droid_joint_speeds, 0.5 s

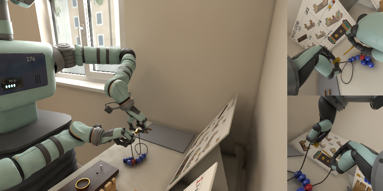R joints 37 12 -68 96 -26 -76 121, 471 91 910, 66 36 -66, 72 -4 70, 0, tips 15 32 91, 16 42 92, 6 38 52. L joints 82 55 -94 117 71 -90 122, 459 168 916, -10 13 -99, -99 -10 8, 1, tips 15 -30 89, 16 -49 91, 5 -37 53. Torso joints 292. Base. Camera 686 -384 1242, -33 91 -27, 94 34 0

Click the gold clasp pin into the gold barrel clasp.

[0.01, -0.08, 0.01, -0.06, 0.00, -0.01, -0.02, 1.00, 0.000, 0.000, 0.000, 0.000, 0.000, 0.000, 0.000, 0.000, 0.000, 0.01, -0.03, -0.01, -0.01, 0.02, -0.05, 0.04, 1.00, 0.000, 0.000, 0.000, 0.000, 0.000, 0.000, 0.000, 0.000, 0.000, 0.000, 0.000, 0.000, 0.000]
